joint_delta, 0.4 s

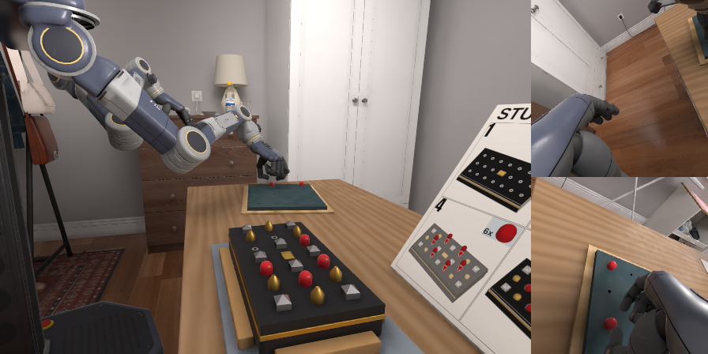R joints 2 50 -43 62 -6 -97 81, 627 -143 33, 0 0 -100, 63 -78 0, 12, tips 17 27 107, 17 66 108, 7 43 75, -9 40 66, -21 39 60. L joints -59 59 65 135 -45 -108 -47, 401 175 194, 0 -1 -100, -100 0 0, 96, tips 15 12 123, 21 -106 124, 4 -106 125, -13 -107 122, -28 -104 102. Torso joints 454. Base. Camera 108 -942 248, 51 83 -21, 85 -52 0

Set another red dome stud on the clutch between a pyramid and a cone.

R497488499483494523510499t500500500i500501500m500500500r500500499l500500500 B500500500
